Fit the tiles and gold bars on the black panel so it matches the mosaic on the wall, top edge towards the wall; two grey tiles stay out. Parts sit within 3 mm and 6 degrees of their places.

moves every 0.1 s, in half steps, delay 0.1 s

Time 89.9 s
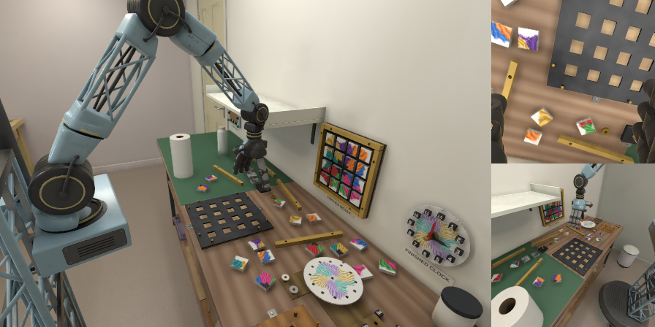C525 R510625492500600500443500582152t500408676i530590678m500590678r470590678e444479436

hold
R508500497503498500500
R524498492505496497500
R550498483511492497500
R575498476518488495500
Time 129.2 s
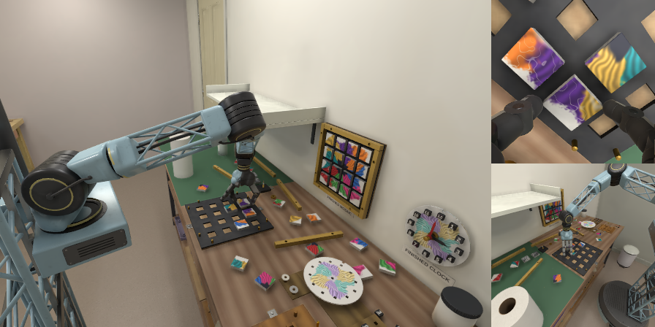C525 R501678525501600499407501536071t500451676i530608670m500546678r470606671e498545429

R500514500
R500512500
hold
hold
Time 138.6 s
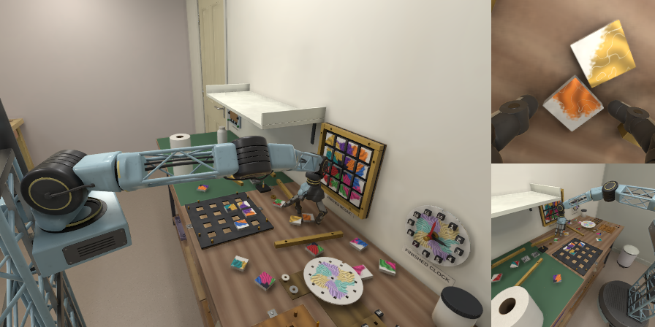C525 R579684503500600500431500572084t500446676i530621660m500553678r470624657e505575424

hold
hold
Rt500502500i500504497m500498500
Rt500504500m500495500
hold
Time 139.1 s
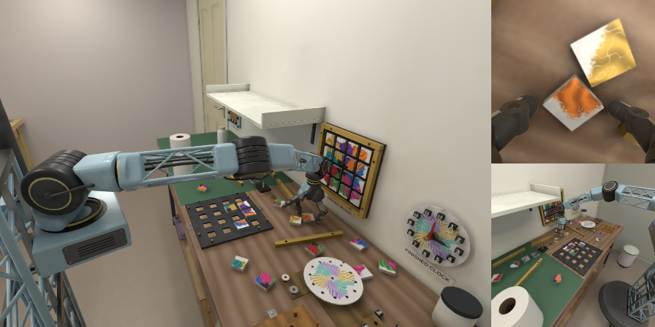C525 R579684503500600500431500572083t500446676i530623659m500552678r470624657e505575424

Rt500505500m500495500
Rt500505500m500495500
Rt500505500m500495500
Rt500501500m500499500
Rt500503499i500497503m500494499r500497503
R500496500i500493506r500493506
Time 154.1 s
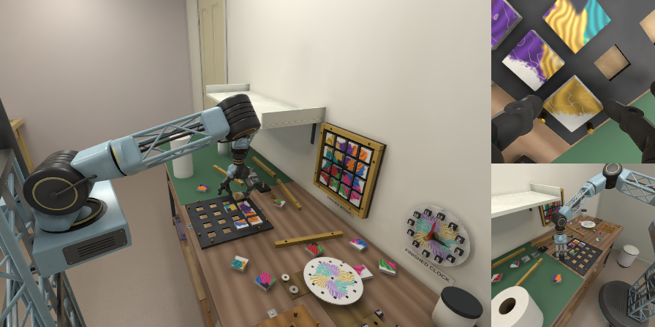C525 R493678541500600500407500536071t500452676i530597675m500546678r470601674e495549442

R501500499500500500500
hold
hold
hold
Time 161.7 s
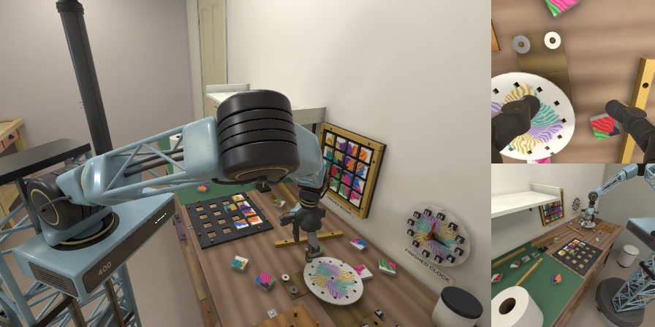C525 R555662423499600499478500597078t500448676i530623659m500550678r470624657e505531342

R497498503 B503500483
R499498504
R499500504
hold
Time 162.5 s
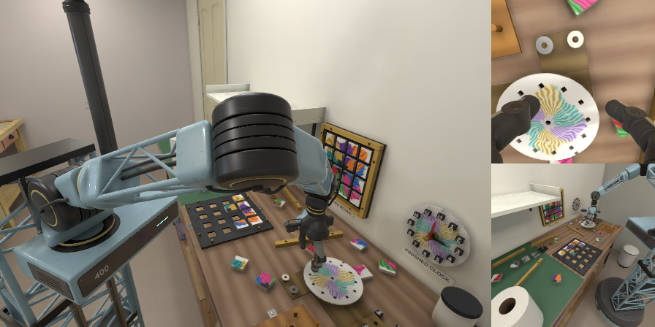C525 R557662416500600499482501598078t500448676i530623659m500550678r470624657e504531334

R503500500
R510496504
R519494509500498497500e506510503
R531490514500496497500e510518504
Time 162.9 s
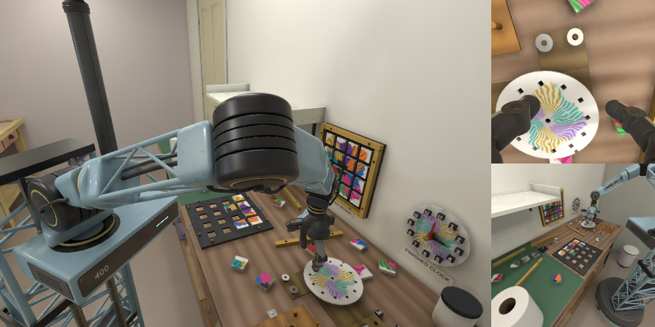C525 R559661417500600499482501598078t500448676i530623659m500550678r470624657e504531335

R542486519500494497500e515524508
R554482521498494496500e516528512
R559482524500494494500e518532513
R567478525500494494500e519536515
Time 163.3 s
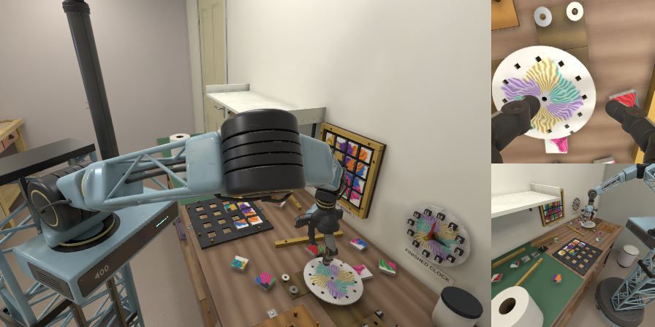C525 R568658421502600499478502597078t500448676i530623659m500550678r470624657e507536336

R571474523500494494500e522540517
R574474523e524546519
R575474518500496497500e524550521
R574476513499496499500e523552523
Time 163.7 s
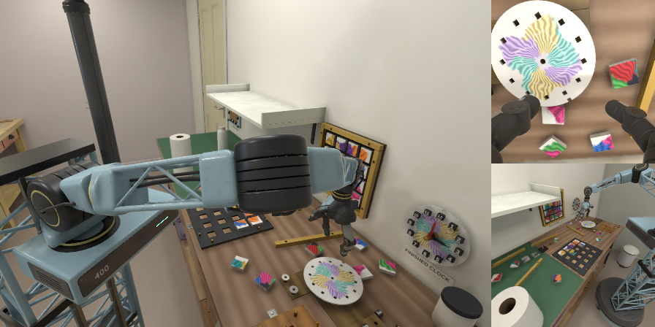C525 R583653426504600499474502597078t500448676i530623659m500550678r470624657e512545340

R571480507e521552524
R567484503499498499500e521550527
R559488497499500501500e520554526
R553492491499500504500e519554527
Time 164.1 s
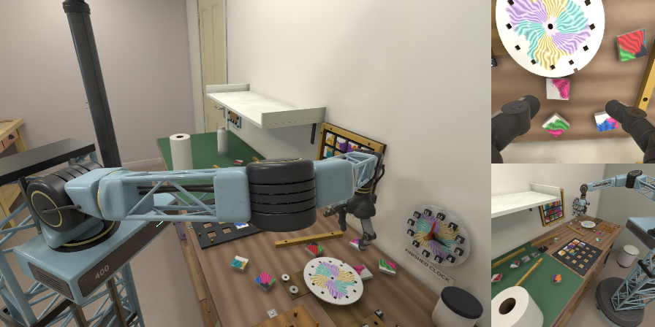C525 R598649427504600498472503596078t500448676i530623659m500550678r470624657e516556345

R547500486499502507500e516554527
R540506482499502507500e514552526
R531510480499502507500e513546525
R524514479499502507500e511542523
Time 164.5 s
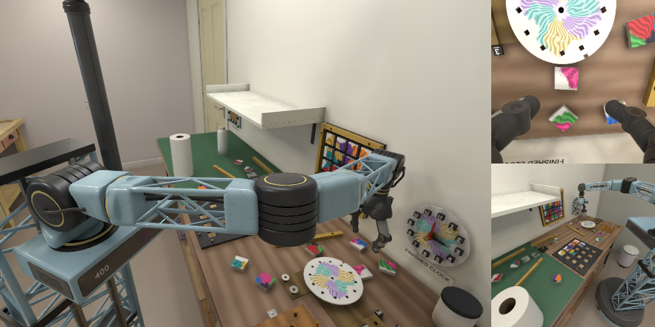C525 R608649424498600498473501596078t500448676i530623659m500550678r470624657e520568351

R519516479499502510500e505542521
R514516478499502510500e507538522
R509518481500502508500e504532514
R503514484499502507500e503528511
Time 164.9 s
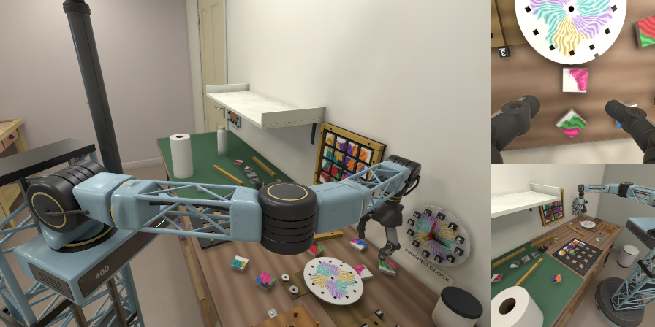C525 R611652419490600498474499597078t500448676i530623659m500550678r470624657e522576356

R502512486497502506500
R501512490499500504500
hold
R499500499500500500500
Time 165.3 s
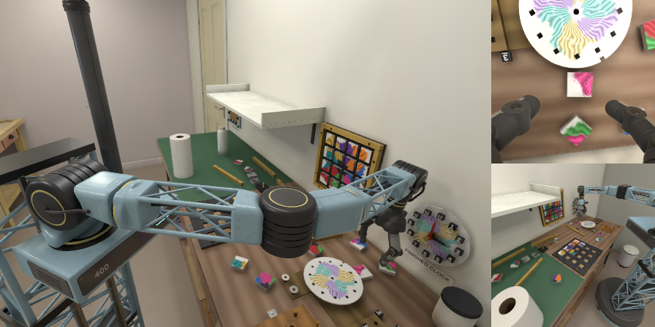C525 R612655417486599498475498597078t500448676i530623659m500550678r470624657e522581358

hold
R500500500
hold
hold
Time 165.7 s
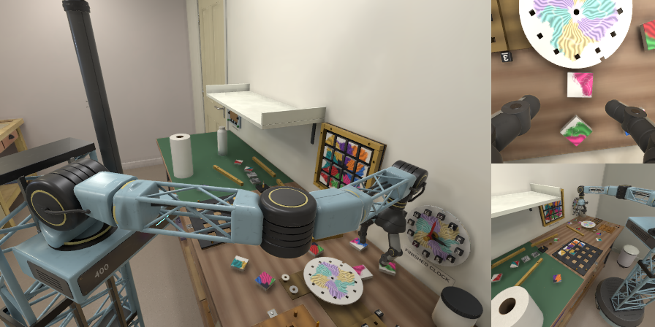C525 R612655417486599498475498597078t500448676i530623659m500550678r470624657e522581358

R500508500t500501500i500502498m500499500
R500522500t500504500m500496500
R500544500t500505500m500495500e500526503
R499560499t500505500i500502498m500495500e502538504
R499570499t500505500m500495500e500542506
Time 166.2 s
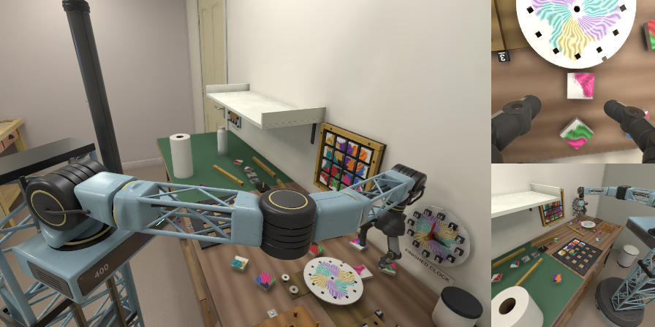C525 R612659417486599498475498597073t500451676i530623659m500547678r470624657e522583359

R500566500t500502500i500502498r500499501e499534504
R499552501t500506500i500499501m500491499r500495505e499526504
R500532500t500501500i500503497m500499500r500501500
R500512500t500501500i500504496
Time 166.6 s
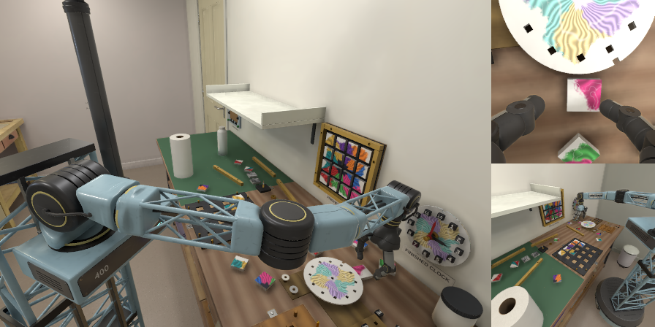C525 R611673417486599498475498597064t500455676i530621660m500541678r470623658e522591360

R499506499i500504496
Ri500504496
Ri500505496r500502498
hold
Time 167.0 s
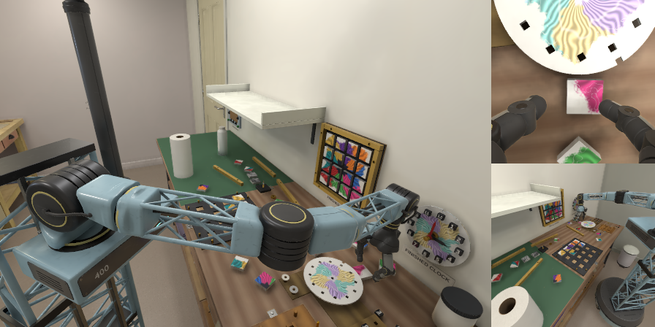C525 R612675417486599498475498597062t500456676i530621660m500542678r470623658e522592360

R496502507500498500500i500503497
R495508514500496500500
R495516517500496500500
R496524513r500503497
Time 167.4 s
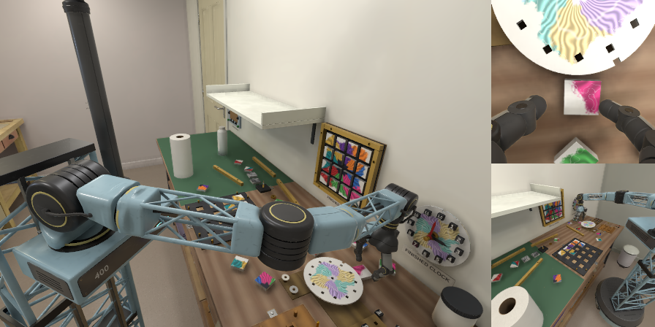C525 R611676418486599498474498596063t500456676i530625657m500542678r470623659e522592361

R497530506
R499530501
R500524500
R500518500
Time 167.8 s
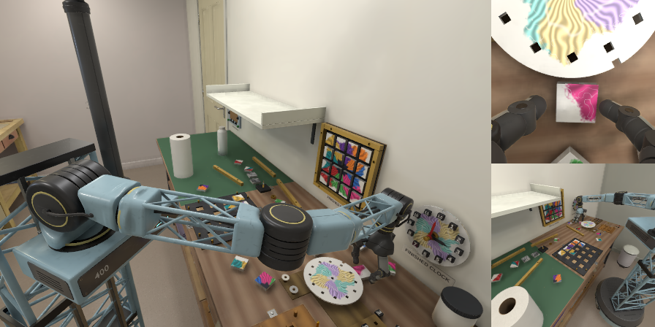C525 R611682420486599498473498596063t500456676i530625657m500542678r470622659e522595363

Re500514503
hold
hold
hold
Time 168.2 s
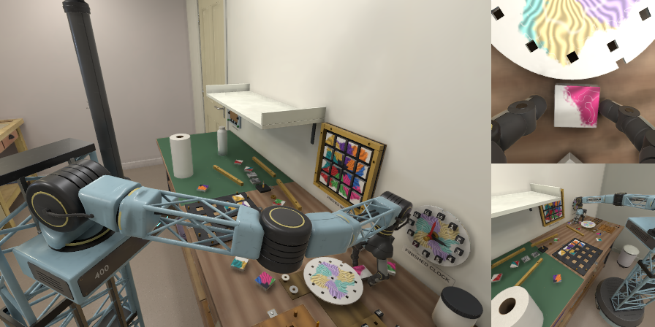C525 R611684420486599498473498596063t500456676i530625657m500542678r470622659e522597363

R499482499
R500466500
R500456500
R499462499
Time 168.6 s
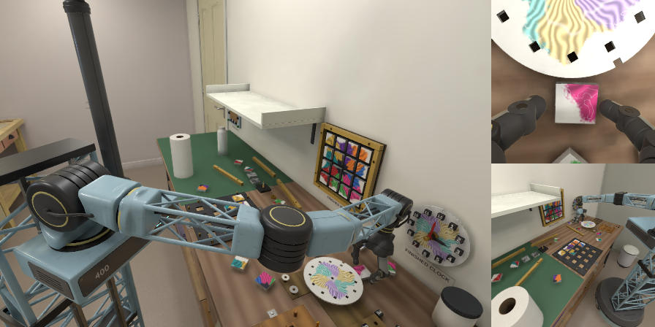C525 R611680420486599498473498596063t500456676i530625657m500542678r470622659e522595362

R501476499
hold
hold
hold
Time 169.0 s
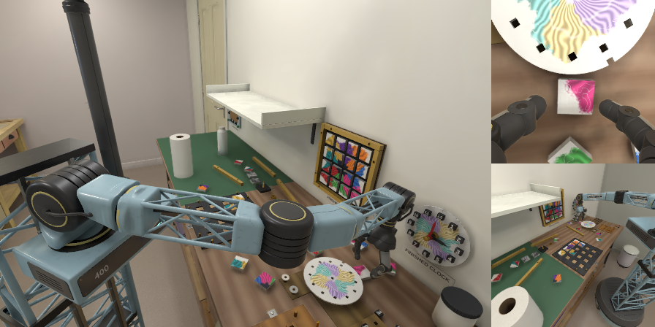C525 R611675420486599498473498596063t500456676i530625657m500542678r470622659e522591362

hold
R497510503
R497524506
R497534506
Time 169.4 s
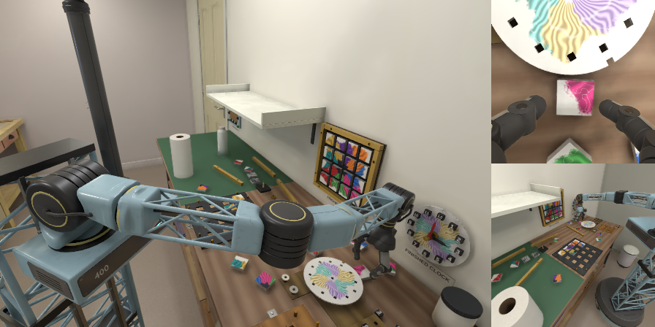C525 R611677420486599498473498596063t500456676i530625657m500542678r470622659e522592362

R499532504e499524507
R499526501
R500518500
R500510500
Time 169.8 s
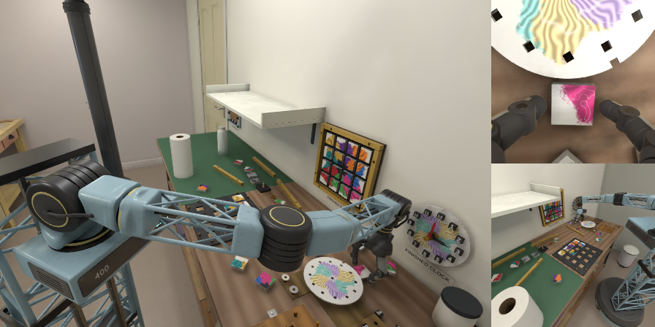C525 R610683421486599498473498596063t500456676i530625657m500542678r470622659e522596363

hold
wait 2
Rt500502500m500498500r500502498
Rt500505500m500495500
hold
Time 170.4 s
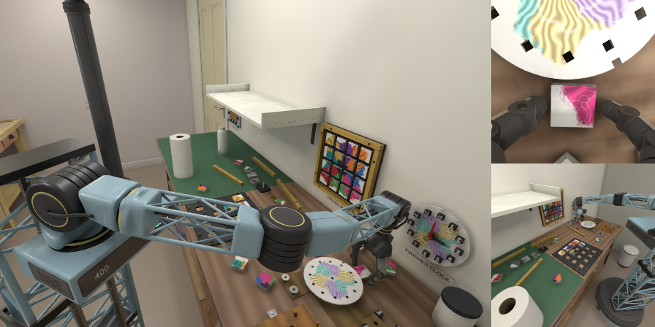C525 R610684421486599498473498596062t500456676i530625657m500541678r470622659e522597364

Rt500505500m500495500
Rt500505500m500495500
Rt500505500m500495500
Rt500501500m500498500
Rt500503499i500497503m500494498r500502498
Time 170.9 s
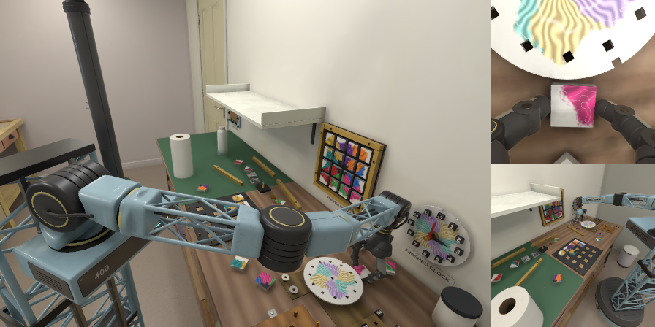C525 R610684421486599498473498596051t500462676i530625657m500536679r470621660e522597364

R499496499t500505499i500493506m500491498r500497502
R499482499i500493506r500494505
R500466500t500506499i500492506m500491498r500493505
R500454500i500492506r500496503
R497450500i500492506r500497502
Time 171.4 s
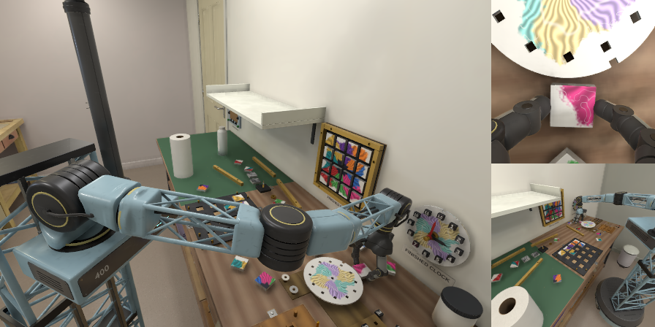C525 R610680421486599498473498596049t500462676i530618663m500534678r470614666e522594363

R487452502500504500500i500492505e500482482
R471462509500508500500i500492505r500501500
R447478517500516500500i500492505
R425488527500522500500i500492505e488492441
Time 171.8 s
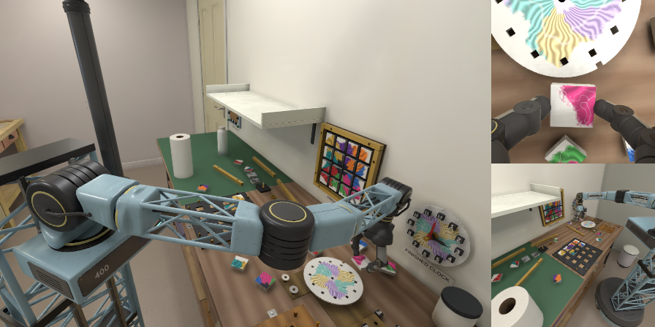C525 R608671422487599498476499597049t500462676i530608669m500534678r470608670e522590358

R403494534499528499500i500493504r500499501e482496430
R387496539501532499500i500496502r500496502e480500429
R378498541501534499500e481504437
R375498541501536501500i500498500r500499501e483506450
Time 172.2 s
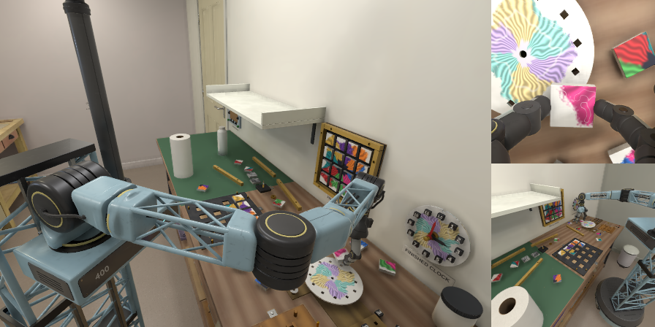C525 R588670429489599500495500600049t500462676i530600674m500534678r470608670e519588344

R375502544501538501500i500498501r500497502e483504456
R375502544501538501500e488502468
R375500544501536501500r500502499e489508474
R373498542503536503500e492506482
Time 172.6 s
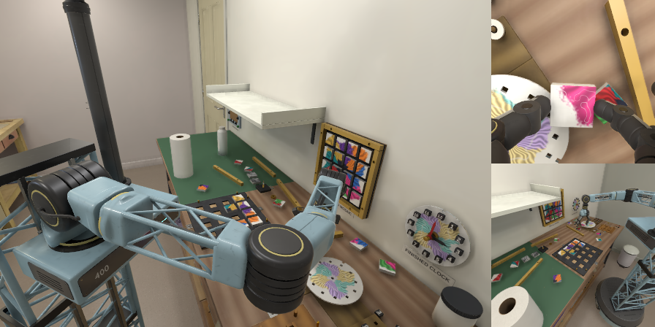C525 R562670438491600503522499598049t500462676i530598675m500534678r470602674e515588334

R374500545502536504500e495506490
R375502544502536504500e499510499
R375500544503536503500e500508503
R373500542503536503500e502514507
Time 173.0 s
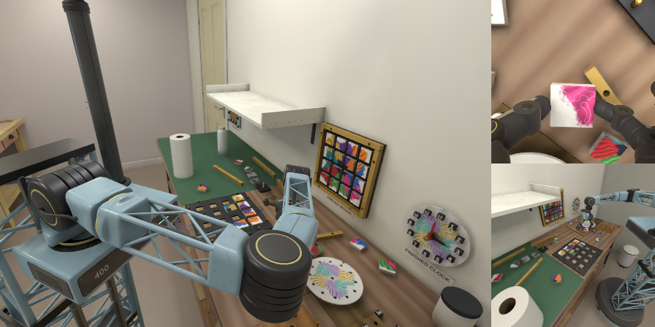C525 R536670448492600506547498588049t500462676i530598675m500534678r470607671e514589332

R375498544501536501500e507516519
R375500544502536504500e510514528
R375500544502536504500e513514536
R375500544502536504500e515520546
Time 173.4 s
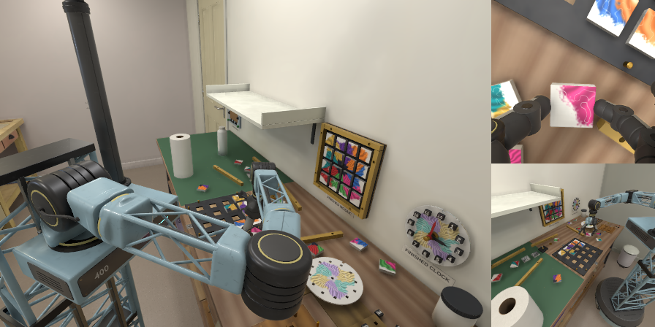C525 R510670457494599509568497573049t500462676i530598675m500534678r470607671e515591335

R375502544503536503500e516528554
R378508544503536503500e516534560
R392518537502532504500e513540563
R407528532502526504500e510542557
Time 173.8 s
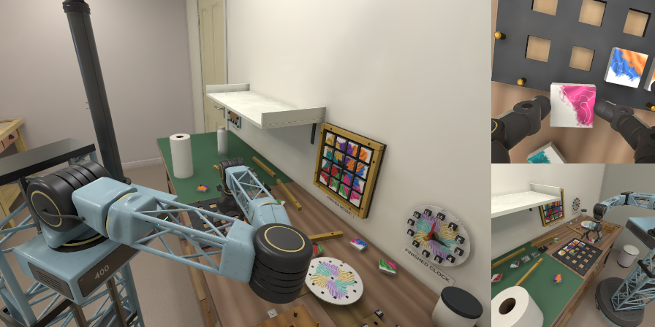C525 R484670466496599512585497552049t500462676i530598675m500534678r470607671e519596347

R433530524503518503500e504538544
R457526515503512503500e500530527
R479516505e498516514
Re497510503
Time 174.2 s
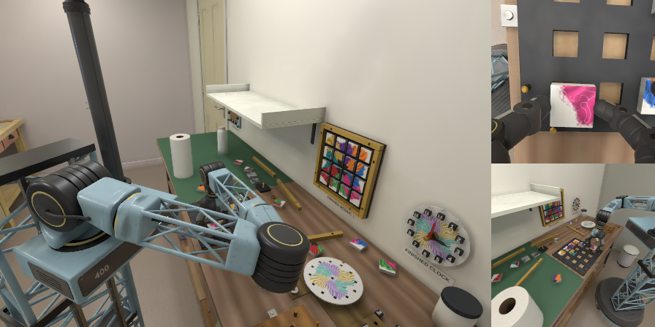C525 R468676471497599514592498539049t500462676i530598675m500534678r470607671e520604357

hold
hold
hold
hold
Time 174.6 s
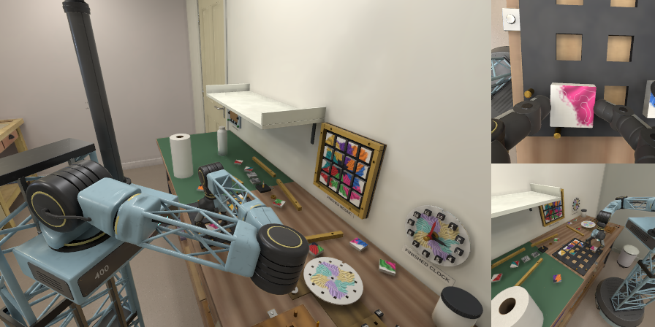C525 R468677472496599514592498538049t500462676i530598675m500534678r470607671e520605357

R501500501
hold
R501500499
hold
hold
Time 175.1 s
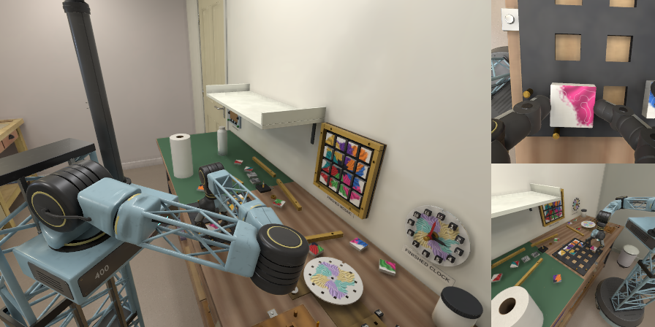C525 R468677472496599514592498538049t500462676i530598675m500534678r470607671e520605357

R494502500499498499500
R490504499497496500500
R490506499
R494510497500498500500
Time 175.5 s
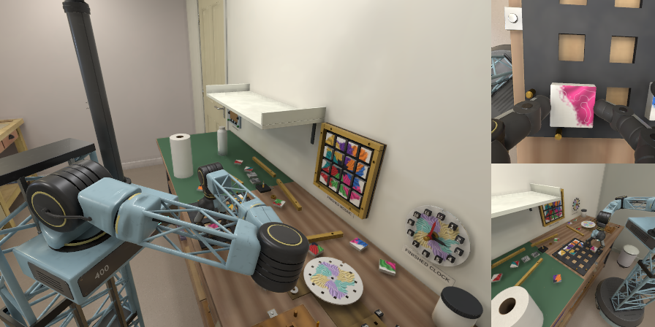C525 R467678472496599513592498540049t500462676i530598675m500534678r470607671e520605358

R499512499
R500514500
R500514500
R499512499
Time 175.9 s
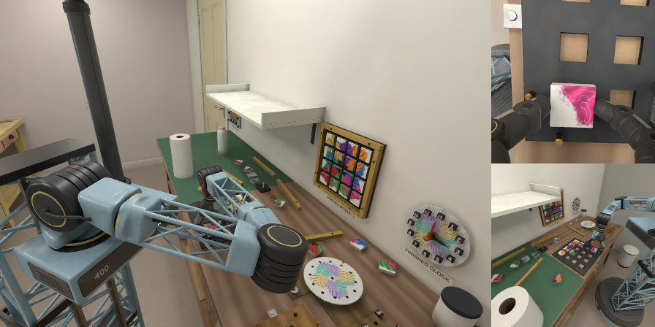C525 R466681472496599513591498540049t500462676i530598675m500534678r470607671e520606358

hold
R500502500
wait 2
Rt500505499m500494499
Rt500502500m500498500r500501500
Rt500499500m500501500
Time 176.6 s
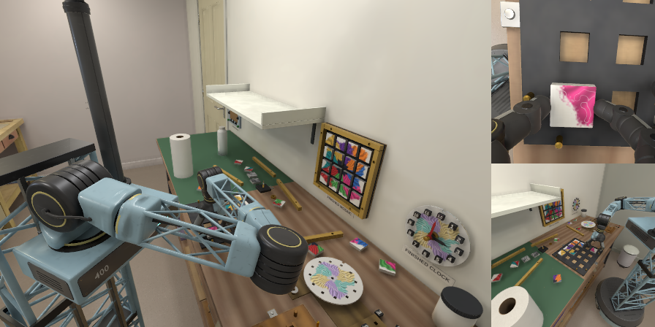C525 R466682471496599513591498540049t500462676i530598675m500534678r470607671e520607358

hold
Rt500499500m500501500r500500501
Rt500498500r500498502
Rt500497500m500502500r500499501
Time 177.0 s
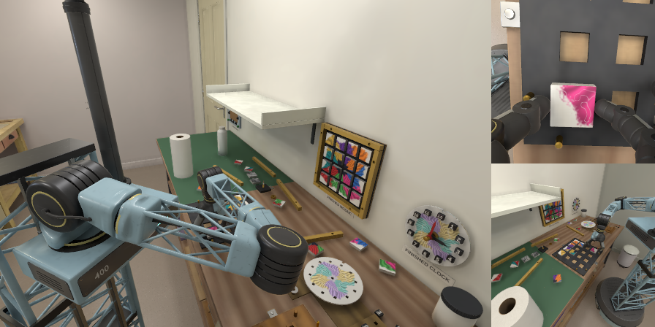C525 R466682471496599513591498540052t500461676i530598675m500536678r470608670e520607358

hold
Rt500496500
Rr500501500
R499498499t500496500
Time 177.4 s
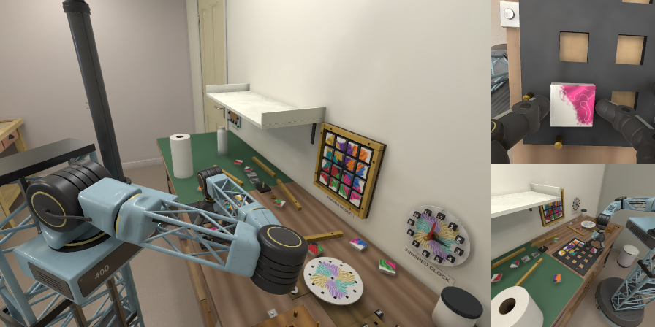C525 R466682472496599513591498540054t500460676i530598675m500538678r470607671e520607358

R499484499e500498500
R500468497t500496500e501486501
R507456490499498499500t500497500i500503498r500503498e505472488
R520452478499496499500t500501500i500515491m500501500r500508494e500466476
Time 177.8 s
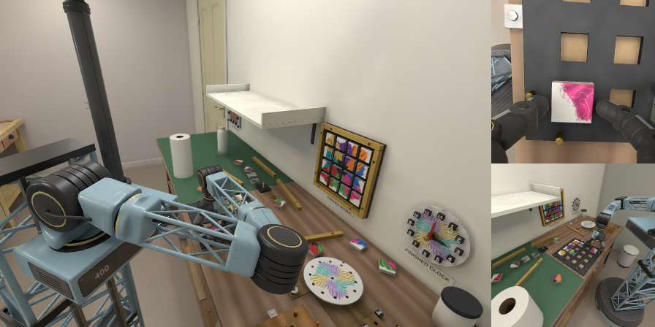C525 R466679471496599513591498540057t500457676i530598675m500538678r470607671e520606358

R537462458499492499500t500502500i500517490r500511492e493466445
R553476440497488497500i500519488r500508494e486462426
R569488422496484496500i500514490r500513490e477460399
R583496410496482496500i500509492e465462389
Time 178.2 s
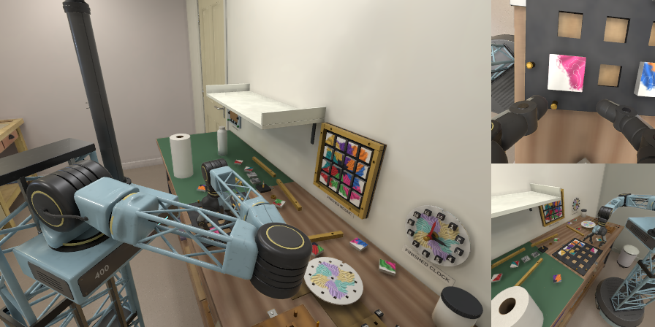C525 R474671463497599512589497546057t500458676i530614666m500539678r470614666e519598347

R588500404494482497500i500505495r500508493e458466388
R588500402493482496500i500503497e456464396
R587500403494482495500i500503497e452464404
R587500403494482495500i500503497e451464413
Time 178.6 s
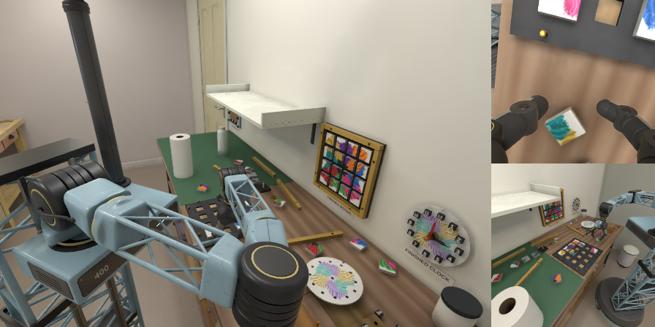C525 R492670443498600508582497557057t500458676i530619662m500539678r470624658e510590324

R588500404493482496500i500503497e453466423
R585502407493482496500i500503497e454472429
R576508418496484496500i500503497e459480447
R561518431496486496500i500503497e471490458
